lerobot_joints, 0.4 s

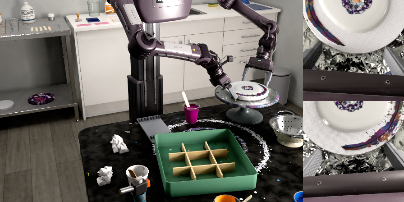R joints 43 1 -98 81 -29 -35 59, 290 239 157, 12 54 -83, 98 -20 1, 110. L joints -42 53 23 89 -65 7 -4, 271 423 161, 23 -51 -83, -92 -40 -1, 110. Torso joints 930. Base. Camera 1480 -822 819, -80 43 -41, 48 87 -2
{"right_j1.pos": 42.7, "right_j2.pos": 0.9, "right_j3.pos": -98.2, "right_j4.pos": 81.0, "right_j5.pos": -28.7, "right_j6.pos": -35.3, "right_j7.pos": 59.0, "right_grip.pos": 100, "left_j1.pos": -42.2, "left_j2.pos": 52.7, "left_j3.pos": 22.6, "left_j4.pos": 88.7, "left_j5.pos": -65.4, "left_j6.pos": 7.5, "left_j7.pos": -4.4, "left_grip.pos": 100, "t1.pos": 930.4, "forward.pos": 0.0, "left.pos": 0.0, "turn_left.pos": 0.0}

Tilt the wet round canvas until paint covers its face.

{"right_j1.pos": 46.1, "right_j2.pos": 6.3, "right_j3.pos": -92.6, "right_j4.pos": 91.4, "right_j5.pos": -36.7, "right_j6.pos": -36.9, "right_j7.pos": 64.2, "right_grip.pos": 100, "left_j1.pos": -44.3, "left_j2.pos": 53.1, "left_j3.pos": 28.8, "left_j4.pos": 99.8, "left_j5.pos": -69.9, "left_j6.pos": 5.8, "left_j7.pos": 4.3, "left_grip.pos": 100, "t1.pos": 929.5, "forward.pos": 0.0, "left.pos": 0.0, "turn_left.pos": 0.0}
